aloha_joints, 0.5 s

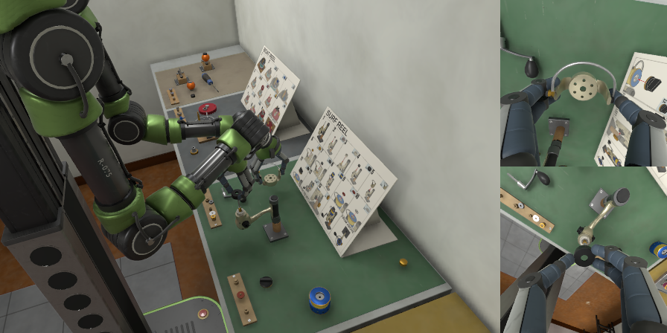R joints -28 -3 108 41 -110 89, 357 -2 1002, 0 0 -100, 67 -74 0, 24, tips 0 -21 145, 12 20 147, -12 20 147. L joints -7 -1 83 -8 -42 -168, 518 176 866, 0 0 -100, 100 2 0, 69, tips 0 44 145, 12 -42 147, -12 -42 147. Torso joints 810. Base. Camera 217 -796 1725, 18 76 -62, 94 -31 -10
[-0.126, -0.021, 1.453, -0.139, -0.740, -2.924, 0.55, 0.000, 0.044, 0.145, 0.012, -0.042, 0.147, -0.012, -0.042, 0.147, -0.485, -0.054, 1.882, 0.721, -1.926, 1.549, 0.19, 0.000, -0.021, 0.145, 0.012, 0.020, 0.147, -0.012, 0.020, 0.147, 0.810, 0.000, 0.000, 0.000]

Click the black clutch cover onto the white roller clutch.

[-0.126, -0.022, 1.453, -0.138, -0.740, -2.924, 0.43, 0.000, 0.036, 0.145, 0.012, -0.034, 0.146, -0.012, -0.035, 0.146, -0.477, -0.059, 1.827, 0.714, -1.881, 1.499, 0.07, 0.000, -0.013, 0.143, 0.012, 0.013, 0.145, -0.012, 0.013, 0.145, 0.811, 0.000, 0.000, 0.000]
